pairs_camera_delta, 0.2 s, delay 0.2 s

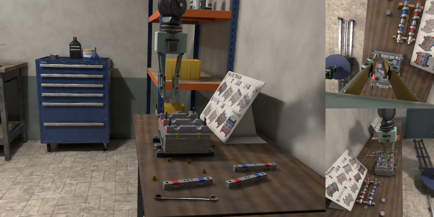R 22 -65 1216, -4 97 24, 99 1 14, 26. Base. Camera 427, 3 -97 -23

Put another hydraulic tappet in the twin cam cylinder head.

position x=+7 y=+58 z=-9 rotation rx=-0.4 ry=+0.1 rz=-0.4 grip=-9 | base forward=+0 left=+0 turn_left=+0.0
